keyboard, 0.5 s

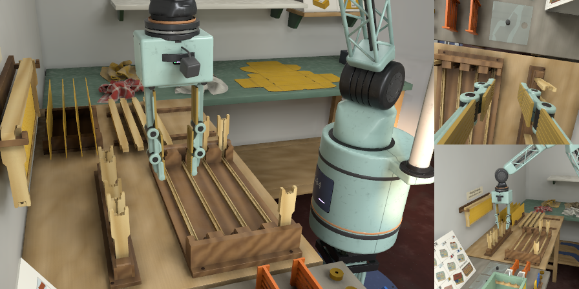R -63 379 721, 2 100 0, -95 2 -31, 47. Base. Camera 621, 2 42 91, 100 -4 0

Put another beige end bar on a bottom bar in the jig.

> a91 f27 s24
